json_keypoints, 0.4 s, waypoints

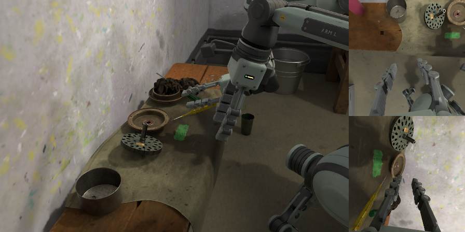R 458 -447 128, 69 -63 -35, 26 -24 94, 30. L 558 -151 235, 23 -15 -96, -51 -86 1, 58. Camera 916 304 614, -40 -75 -53, -88 48 -2
{"right": {"points": [374.5, -371.4, 169.9, 451.3, -440.9, 104.4, 464.2, -452.8, 151.2]}, "left": {"points": [530.1, -132.8, 350.8, 537.8, -184.6, 235.9, 577.4, -117.1, 234.9]}}

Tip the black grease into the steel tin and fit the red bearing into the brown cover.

{"right": {"points": [373.6, -369.9, 176.4, 446.6, -436.4, 97.2, 467.0, -455.3, 172.9]}, "left": {"points": [530.2, -132.7, 350.8, 537.8, -184.5, 236.0, 577.5, -117.0, 234.9]}}
